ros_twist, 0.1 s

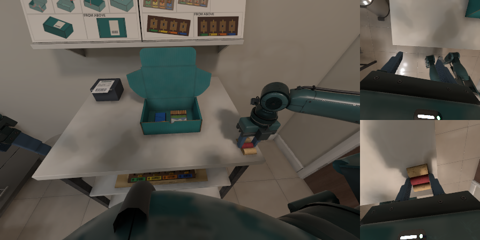R 323 -334 16, -2 -1 -100, -15 -99 1, 44. L 348 270 184, 20 -6 -98, -33 -94 -1, 85. Base. Head -14 45. Camera 108 -20 429, 68 -18 -71, -25 -97 0

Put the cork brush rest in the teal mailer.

right_twist: {linear: {x: 0.003, y: 0.006, z: 0.055}, angular: {x: 0.00, y: 0.00, z: 0.00}}
right_gripper: {position: 0.040}
left_twist: {linear: {x: 0.000, y: 0.000, z: 0.000}, angular: {x: 0.00, y: 0.00, z: 0.00}}
left_gripper: {position: 0.085}
cmd_vel: {linear: {x: 0.000, y: 0.000}, angular: {z: 0.00}}
head: {pan: 0.00, tilt: 0.00}
